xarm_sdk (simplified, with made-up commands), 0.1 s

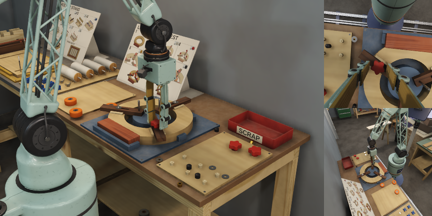R -53 -421 89, 0 0 -100, 100 -3 0, 58. Camera -1154 538 827, 67 -60 -43, -67 -74 -1
arm.set_servo_cartesian([-52.5, -421.4, 89.0, 179.9, 0.2, 88.2])
arm.set_gripper_position(279)

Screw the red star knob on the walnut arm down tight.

arm.set_servo_cartesian([-52.7, -421.3, 89.0, 179.9, 0.2, 107.7])
